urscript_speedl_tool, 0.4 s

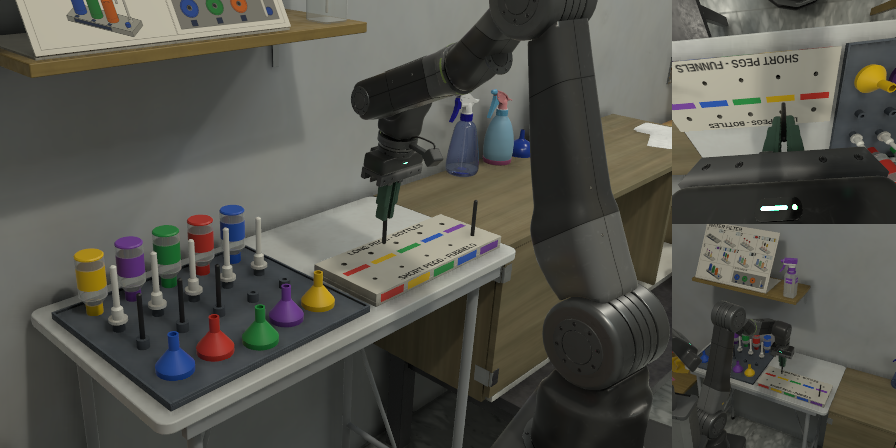R 101 517 1284, -10 99 10, -71 0 -70, 7. Base. Camera 641, 1 39 92, 100 -2 0

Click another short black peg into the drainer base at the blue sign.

speedl(in_tool([0.060, -0.228, -0.018, -0.01, 0.00, 0.02]), a=5)
rq_move(255)
set_base([0.000, 0.000, 0.000])
